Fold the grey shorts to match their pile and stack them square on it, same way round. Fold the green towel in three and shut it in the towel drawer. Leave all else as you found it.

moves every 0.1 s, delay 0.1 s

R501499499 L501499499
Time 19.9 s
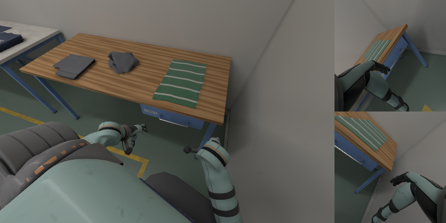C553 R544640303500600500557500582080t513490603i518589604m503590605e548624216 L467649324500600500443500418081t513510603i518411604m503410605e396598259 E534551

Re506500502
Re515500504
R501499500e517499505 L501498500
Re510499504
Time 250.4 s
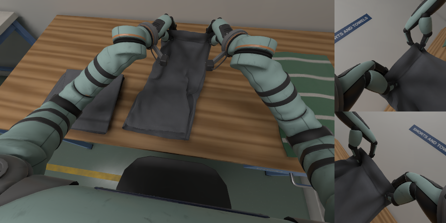C565 R536578351489582556484443580000t513538602i519547606m503545604e596593269 L505578357529582549459557429001t516464603i519450606m504451605e421591296 E508555

hold
hold
B497500500
B487501500
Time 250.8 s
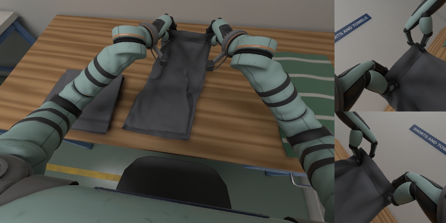C565 R536578351489582556484443580000t513538602i519547606m503545604e596593269 L505578357529582549459557429001t516464603i519450606m504451605e421591296 E508555

B474502500
B462502500
B451503500
B444504500
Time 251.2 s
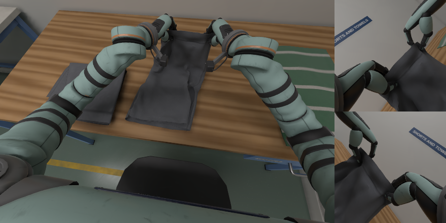C566 R536578350489582556484443581000t513538602i519547606m503545604e596592270 L504578356529582549459557429001t516464603i519450606m504451605e421591297 E508555

B441504500
B441504501
R500500502 B445504501
B452503500
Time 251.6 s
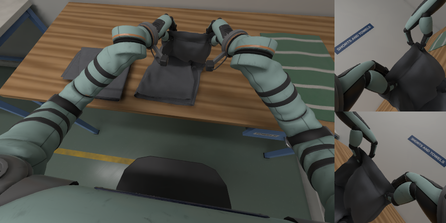C565 R536578351489582556484443580000t513538602i519547606m503545604e597593272 L505578357529582549459557429001t516464603i519450606m504451605e422591299 E508555

B461502500
B473502500
R501500501500500500500 B487501500
hold
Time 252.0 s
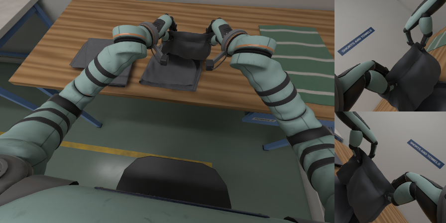C565 R536578352489582556484442580000t513538602i519547606m503545604e596593271 L505578358529582550459558430001t516464603i519450606m504451605e421591298 E508555

hold
hold
R500496496
hold
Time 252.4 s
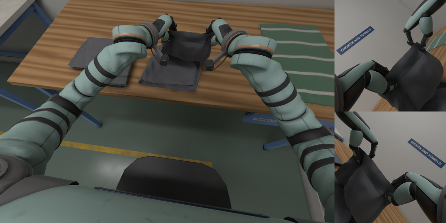C565 R536578351489582556484443581000t513538602i519547606m503545604e596592268 L505578357529582549459557429001t516464603i519450606m504451605e421591295 E508555

hold
hold
hold
hold
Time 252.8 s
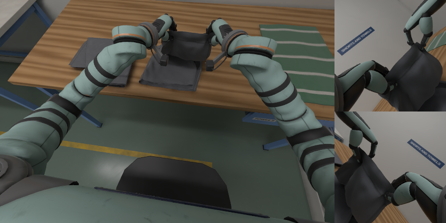C565 R536578351489582556484443580000t513538602i519547606m503545604e596593269 L505578357529582549459557429001t516464603i519450606m504451605e421591296 E508555

hold
R499503491503500501500 L498503491503500498500
R498510485506500501500 L497509485505500497500
R497512483507500501500 L497511483506500497500
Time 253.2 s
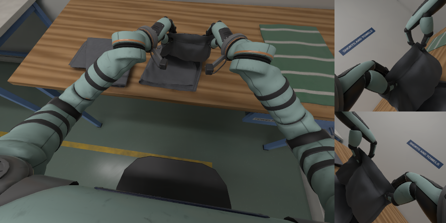C565 R536580349488580559485440579000t513538602i519547606m503545604e596594267 L504580355531580551460560431001t516464603i519450606m504451605e420592294 E508555

R497512484507500502500 L497512484506500497500
R497513485507500502500 L497513485506500497500
R498513485507500501500 L498513485506500497500
R498513485506500501500 L497513485506500496500
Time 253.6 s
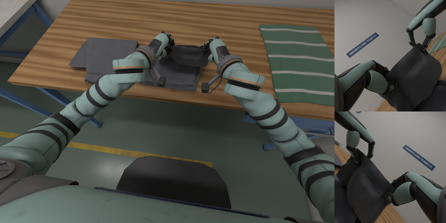C565 R534586343487573567486432572000t513538602i519547606m503545604e596602257 L503586349534574558463568437001t516464602i519450606m504451605e417600285 E508555

R497513485506500502500 L497513486506501496500
R497513486507500502500 L497514486506501497500
R498514487507500501500 L497514486506500497500
R498514486506500501500e499509478 L497514487506500497500
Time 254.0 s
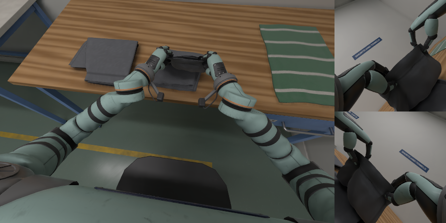C565 R533591338485567573487426566000t513539602i519547606m503545604e595608246 L502591344538567564465574443001t516464602i520450606m504451605e414607274 E508555

R497515486505500501500 L498514487505500497500
R497515487504500501500 L498515487504500497500
R498515487504500501500 L497515487504500498500e499508476
R498515488505500501500 L497515487504500498500e500507476
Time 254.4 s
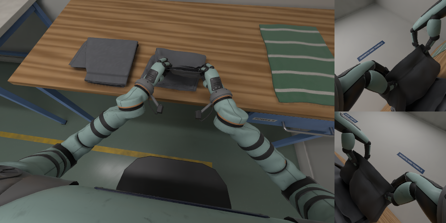C565 R532599332485560578488420559000t513539602i519547606m503545604e594612236 L501599338541560569469580449001t516464602i520450606m504451605e414612262 E508555

R498515488505500502500 L497515488504500497500
R498516489505500501500 L497515489504500497500
R498515490504500501500 L498515490503500498500i497524488
R498515491503500501500 L498515491503500499500
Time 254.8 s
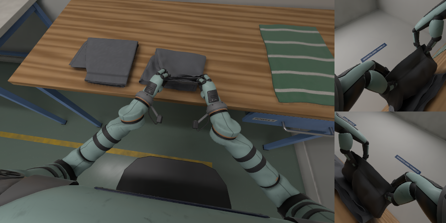C565 R531606327484554583490416553000t513539602i519547606m503545604e589616225 L499606333543554572472584454001t516464602i519450606m504451605e415616250 E508555

R498515492503500501500 L498515493503500499500
R499514493503500500500e490504485 L498514493502500498500
R499513495502500500500e492502488 L498513494501500498500
R499508497e493502493 L499508496
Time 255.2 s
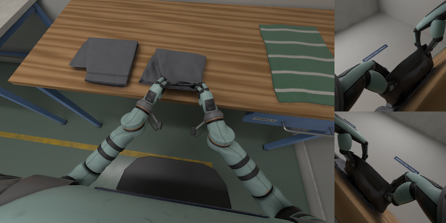C565 R530613324483550585490414549000t513539602i519547606m503545604e584618217 L499613330544550574474586457001t515464602i517449606m504451605e421619238 E508555

L500502498
R500499499
hold
hold
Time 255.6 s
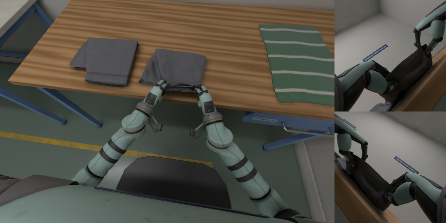C565 R530615324483550585490413549000t513539602i519547606m503545604e582619215 L499615330545550574475587457001t515464602i517449606m504451605e424620234 E508555

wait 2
R500499499t503521489i497479490m501493496 L500499499501500500500t501478488i499523489m500510495
R500499499501500500500t502510496i498488495m501497499 Lt499489495i500514494m499505497
R500499499t500494501i499501498m500505500 L500500499t498504501i500503498m499499499
R500500499t500492502i499502499m500504501 Lt497508502i500500499m500498500
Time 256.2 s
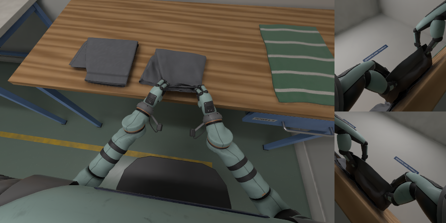C565 R530615324483550585490413549000t513538602i519547606m503545604e582619215 L499615330544549575474587458001t515464602i518450606m504451605e425620233 E508555

Rt500484503i499507499m500510501 Lt497513502i499493500m500493500
R500499499t500489502i500504500m500505501 L499499498t498509501i500495500m500496500
R500499498501500500500t500490501i500508500m500507500 L499499498501500499500t499511500i500492500m500493500
Rt500498500i500502500m500501500 L500499499t500502500i500498500m500499500
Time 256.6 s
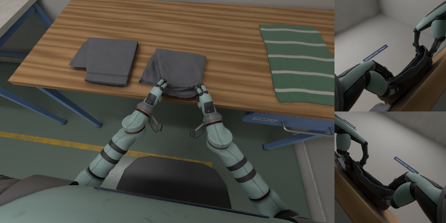C565 R530615324483549585490413549014t513526605i518552605m503553605e581619214 L498615330545550575474587458016t512475605i518446605m503446605e425620232 E508555

Rt500495500i500506501m500506500 L500499499t500505500i500494500m500494500
R500499498t500499499i500501500m500502500 L500499498t501501500i500498500m500497500
R499499495t500494500i500507500m500507500 L499499495t500504500i500495500m500494500
R499498492t500499500i500501500m500501500 L497498492t500501500i500498500m500498500
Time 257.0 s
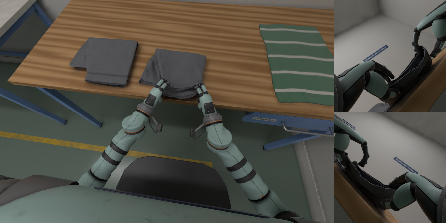C565 R530615323483549586490413548023t513521605i518557606m503557605e581619214 L498615330545549575475587458027t512481605i518441605m503441605e428620230 E508555

R500498487t500495500i500506500m500505500 L496498488t500504500i500496500m500496500
R501499484t500498500i500501500m500502500 L495499484t500502500i500498500m500498500
R501499482t500496500i500504500m500505500 L495499483t500503500i500497500m500497500
R501498482t500498500i500501500m500502500 L495499484
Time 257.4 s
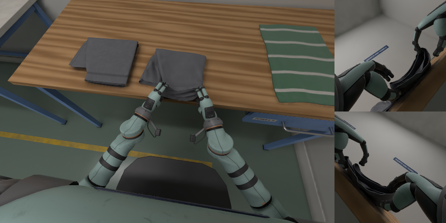C565 R530615318483549586490413548031t512517605i518562605m503561605e581619209 L497615325545549575475587458033t512484605i518438605m503437605e427620224 E508555

R501498484t500496500i500503500m500504500 L494498485499500501500t500503500i500498500m500498500
R502497486498500500500t500498500m500501500 L493497486498500501500i500498500m500498500
R502496486497500500500t500497500i500503500m500503500 L493496487498500501500t500503500i500498500m500498500
R503495485497500499500e510494491 L492495487498500502500i500498500m500498500e474493502
